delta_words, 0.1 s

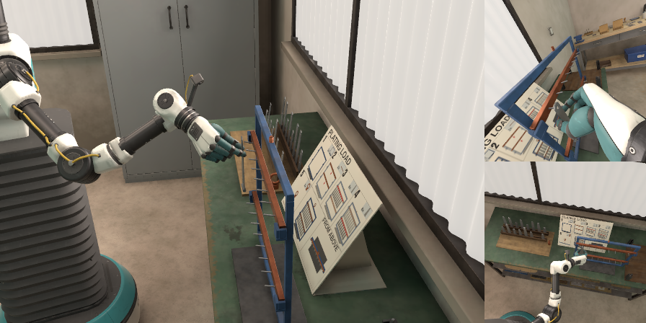R -22 584 1091, 83 55 8, 11 -1 -99, 8, tips 15 30 124, 16 63 125, 6 44 67, -10 41 60, -22 40 54. Base. Camera 1681, -2 49 87, 100 3 0

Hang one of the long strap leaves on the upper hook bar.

R right 9 down 1 away 2 tipaway 0 close 8t502506499i501494499m500500500r500500500l500500500 B500500500
